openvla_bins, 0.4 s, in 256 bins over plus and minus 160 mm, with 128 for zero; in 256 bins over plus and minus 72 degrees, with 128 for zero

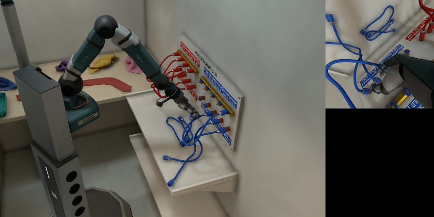R 157 33 1650, 70 69 -20, 25 3 97, 35, tips 15 22 124, 21 72 125, 4 72 126. Base. Camera 2046, 0 -81 -59

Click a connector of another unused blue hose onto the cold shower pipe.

87 139 205 170 152 133 93 128 128 128 128 128 128 128 128 128 128 128 128
